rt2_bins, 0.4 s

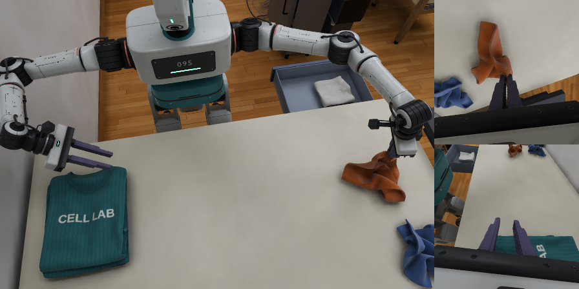R 384 -294 993, 14 75 -64, 98 -18 0, 32. L 513 627 951, 1 27 -96, -97 25 6, 5. Base. Camera 843 -6 1871, -45 7 -89, 18 98 -2

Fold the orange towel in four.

0 128 128 128 129 128 129 191 127 123 137 123 125 129 243 128 128 128
